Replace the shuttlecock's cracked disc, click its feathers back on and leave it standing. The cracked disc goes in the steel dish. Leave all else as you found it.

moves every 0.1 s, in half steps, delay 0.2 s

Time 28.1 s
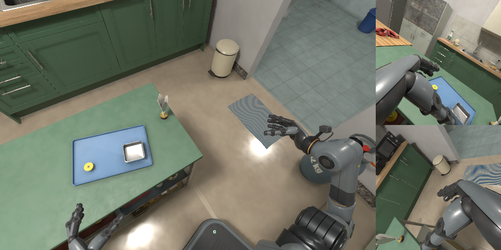C561 R582645338414536536549541577096t517487622i529606624m506607625r482607621e648685255 L440644259512544589599504485096t517513622i529394624m506393625r482393621e463673138

hold
R500496500 L500496500
R500486500e500486500 L500486500e500486500
R500472500e499472499 L500472500e501470499
R500460500e500460500 L500460500e500460500
R500450500e503454508 L500450500e497456503
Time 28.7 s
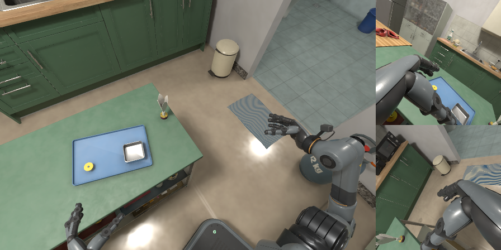C561 R582643338414536536549541577096t517487622i529606624m506607625r482607621e648684255 L440641259512544589599504485096t517513622i529394624m506393625r482393621e463672139

R500448500e505452510 L500448500e495454503
R500454500e502456504 L500454500e497456500
R500462500e500460497 L500460500e501460499
R500458500e500458500 L500458500e500458500
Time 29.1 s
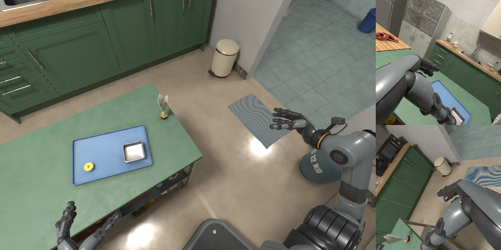C561 R582632338414536536549541577096t517487622i529606624m506607625r482607621e648674256 L440631260512544589599505485096t517513622i529394624m506393625r482393621e462663139

R500458500e500460500 L500460500e501460499
R500458500e500460500 L500460500e501460499
R500460500e499460499 L500458500e500458500
R500460500e500460497 L501458499e500458500
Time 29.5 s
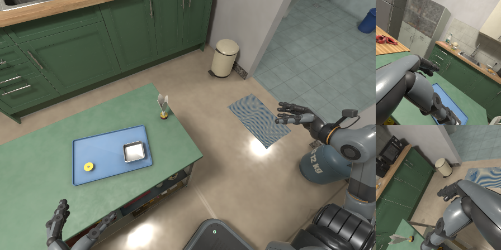C561 R582623338414536536549541577096t517487622i529606624m506607625r482607621e648665256 L440621259512544589599504485096t517513622i529394624m506393625r482393621e462653139

R500460500e500458497 L500460500e501458499
R501464499e498462493 L500464500e503462497
R500472500e493468486 L499474499e507468495
R500486500 L500486500e505482497
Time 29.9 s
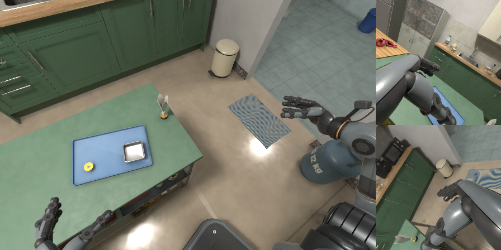C561 R582614338414536536549541577096t517487622i529606624m506607625r482607621e648655256 L440612259512544589599504485096t517513622i529394624m506393625r482393621e462644139

L500496500
hold
hold
R500498500
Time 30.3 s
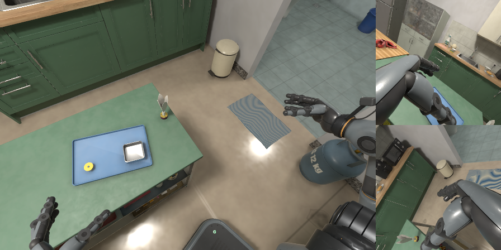C561 R583612338414536536549541577096t517487622i529606624m506607625r482607621e648651254 L440610259512544589599504485096t517513622i529394624m506393625r482393621e463640138

hold
B503500494
B511500480
L499500504 B521499462
R498502506 B529499447
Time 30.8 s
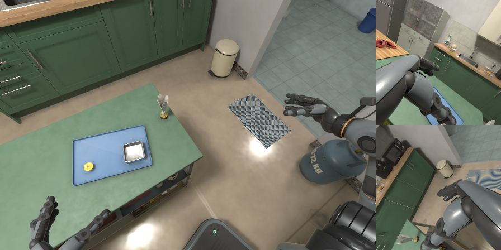C561 R583612338414536537550541576096t517487622i529606624m506607625r482607621e648651254 L440610260512544589599505484096t517513622i529394624m506393625r482393621e462640139

L497504510 B535498438
B537498434
B537498434
B532498443
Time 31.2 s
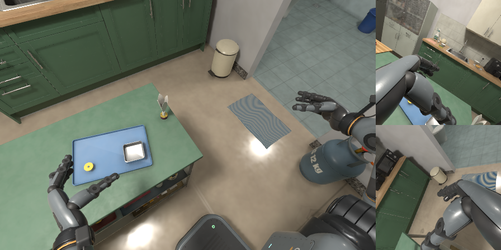C561 R594612342420536548560541569096t517487622i529606624m506607625r482607621e646651250 L441610286524544586595504471096t517513622i529394623m506393625r482393621e447640163

B526499454
B518499470
B508500488
R500498496 L498496493
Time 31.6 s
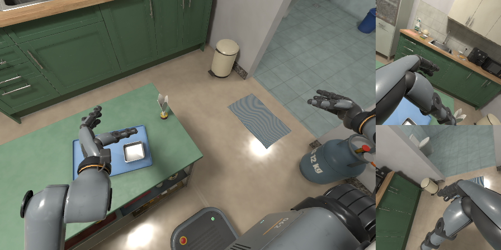C561 R610612346430536562571541557096t517487622i529606623m506607625r482607621e644651246 L449610318540544580589504454096t517513622i529394623m506393625r482393621e432640196

L499496491
hold
hold
hold
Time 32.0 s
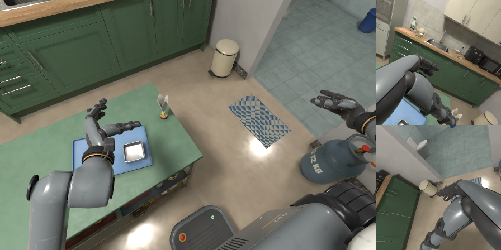C561 R611612346431536563573541555096t517487622i529606623m506607625r482607621e644651246 L451610321541544580588504452096t517513622i529394623m506393625r482393621e431640200

hold
hold
hold
Rr500499500
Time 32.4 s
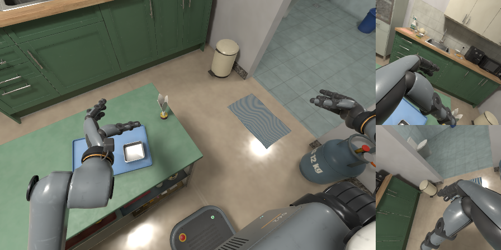C561 R611612346431536563573541555096t517487622i529606623m506607625r482607621e644651246 L450610321541544580588504452096t517513622i529394623m506393625r482393621e431640200

Rr502482501
Rr504452490
Rr505437462
Rr503454450
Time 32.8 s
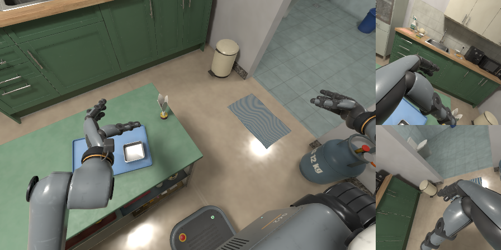C561 R611612346431536563573541555096t517487622i529606623m506607625r482603622e644651246 L450610321541544580588504452096t517513622i529394623m506393625r482393621e431640200

hold
Rr500497479
Rr500500492
Rr500499495
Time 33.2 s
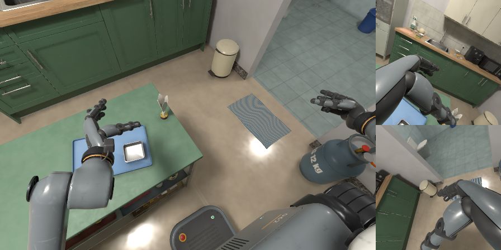C561 R611612346431536563573541555096t517487622i529606623m506607625r487541576e644651246 L450610321541544580588504452096t517513622i529394623m506393625r482393621e431640200

Lm500505500r500501500
Rr500500499 Lm500529496r502518501
L498500499m500554478r504547491
Li500501500m500554461r505563462
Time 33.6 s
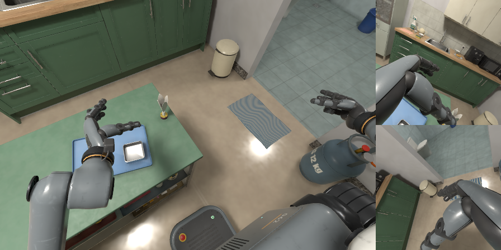C561 R611612346431536563573541555096t517487622i529606623m506607625r487540567e644651246 L450610321541544580588504452096t517513622i529394623m506394625r482393621e431640200

Lm500534456r503547446
Lm500512470
hold
Lm500501496r500500494
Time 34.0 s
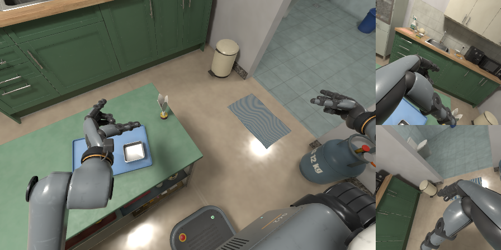C561 R611612346431536563573541555096t517487622i529606623m506607625r487540567e644651246 L450610321541544580588504452072t517513622i529395624m506453589r487457588e431640199

R497500501t500502501i500498501m500498500 Lt500498501i499506502
R490504503500498500500t500505501i500496501m500495500 L501504503t500495501
R483510504503496499500 L502508505i499507501
R473518509503492497500t500504501i499495501m500495500e498498488 L503514508498502499500t500496501
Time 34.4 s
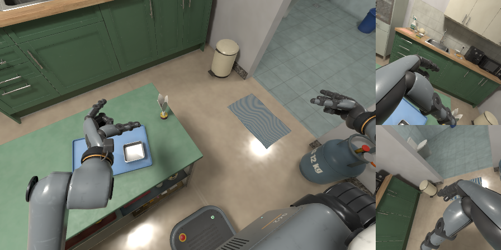C561 R611612346431536563573541555096t517487622i529606624m506607625r487540567e644651246 L450610321541544580588504452070t517513622i529396624m506456575r487460567e431640199

R465522512504490495500t500505501i500495500m500495500e547414435 L503518510t500495501i500501500
R461524512504488495500t500506501i500498500m500499500e581328405 L504518512497502501500t500489502i500506501m500500498r500500499
R456528508503488497500t500516502i500495501m500495500r500500498e566332438 L506522513497504501500t500496500i500501500m500500499r500500501
R451532511503486497500t500503500i500497500r500499500e543366483 L506528517496504500500t500492501i499509501m500500499r500500499
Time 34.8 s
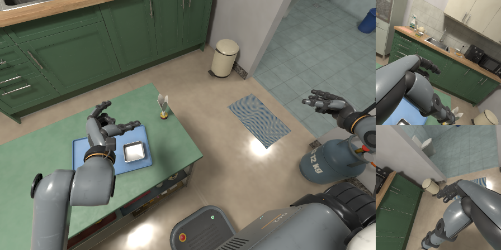C561 R605615348429536561571538560090t517493623i528599625m506600625r487540567e648645240 L451613323542545579587504451061t517507623i528403625m506456575r487460567e431640200

R443538518503484497500t500506501i500495501m500495500r500500499e534404518 L502532522496504500500t500502499i500498499m500500501r500500501
R430544524506482496500t500497499i500499499r500500501e528446550 L503542529496504500500t499500500i500499500
R422548523509480495500t500499500i500501500 L508552535494506500500t500493500i500505500m500500499r500500499
R418550523509478493500t500509500i500497500m500494500r500500499e509546581 L511556537494508500500t500498500i500502500m500500501r500500499
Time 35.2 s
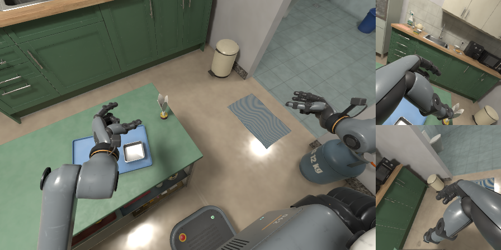C561 R594622351424537554565534568077t517502624i528594625m506596625r487540566e660614234 L452618326544547576586503449050t517499624i528409626m506456574r487460566e432642202

R417550525508478490500t500500499i500498500m500496500r500500501e495590584 L509558536494506500500t500498499i500502499r500500499
R414550526508476490500t500500499i500497499e490574586 L509560538493506502500t500500499i500499500m500500501r500500501
R414552526507476492500t500497499i500498499m500499500r500500501e491540589 L509558538493508502500t500491500i499508500m500500498r500500499
R414552526507478492500t500504500i500499500m500497500r500500499e490522591 L509558538494508500500t500499500i500501500m500500499r500500501
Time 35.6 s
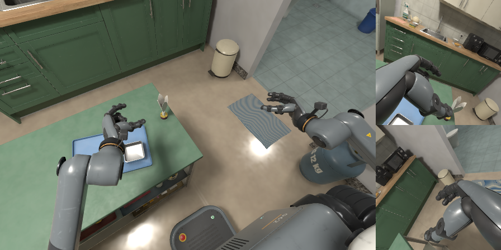C561 R576633356418538543554526580069t517507625i528592625m506591625r487540566e661622251 L454631334548551572583500444047t517497624i528410625m506456575r487460566e433644206

R415550524508478490500t500501500i500499500m500499500r500500499e485516593 L509558538494506500500t500494501i500505500m500500499r500500499
R415550524508478490500t500499500 L507558537493506502500t500504500i500497500m500500501r500500501
R418552528507478492500t500498500i500498500 L508558535493506502500
R416550527507478492500t500499500i500499500 L509556538494506500500
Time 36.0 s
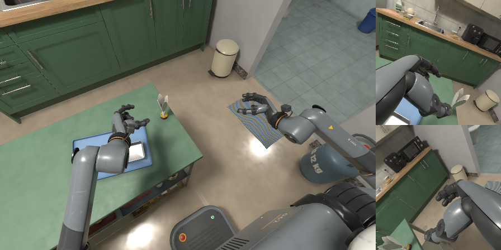C561 R557644361414541531541518590068t517506624i528591625m506589625r487540566e659629271 L456644343551555566580498440042t517493624i527413625m506456574r487460566e435646213

R416550527507478492500t500501500i500498500m500499500 L509558538494506500500t500501500e515512534
R416552527507478492500t500503500i500498500m500498500 L509558538494508500500t500498500i500501500e516512534
R416550527508478490500t500501500m500499500 L509558538494508500500t500501500i500498500
R416550527508476490500t500502500i500498500m500499500 L509558538493506502500t500499500i500500499
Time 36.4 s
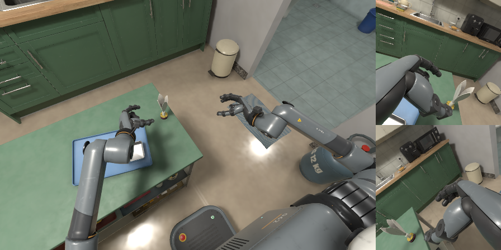C561 R538656366412544518526511596069t517504624i527589625m506589625r487540566e651634290 L458657351554558560577495436045t517496624i527411626m506456575r487460567e437648220

R416552527507476492500t500511500i500494500m500494499r500500499 L509558538493506502500t500490500i499509500m500500498r500500498
R416550527507478492500t500503500i500496500m500496500r500500501 L509558538493506502500t500498500i500501500m500500501r500501500
R414550528507478492500t500504500i499495500m500495500r500500501 L509558538494506500500t500498500i500504500m500500501r500501500
R414550528507478492500t500503500i500495500m500495501r500500501 L508554535496506500500t500492499i499510499m500500498r500500499
